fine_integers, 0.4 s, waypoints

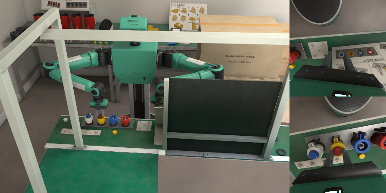R 470 -197 83, 1 0 -100, 0 100 0, 28. L 441 203 113, 0 0 -100, 25 97 0, 40. Base. Camera 1988 273 1293, -82 -9 -56, -10 100 -2
46969,-19741,8333,-56,31346,-58,2832,44111,20324,11338,3987,31135,7,3980,0,0,0

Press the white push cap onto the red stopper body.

46914,-19752,8543,-47,31351,-50,3970,44135,20334,11312,3986,31136,6,3980,4,3,3
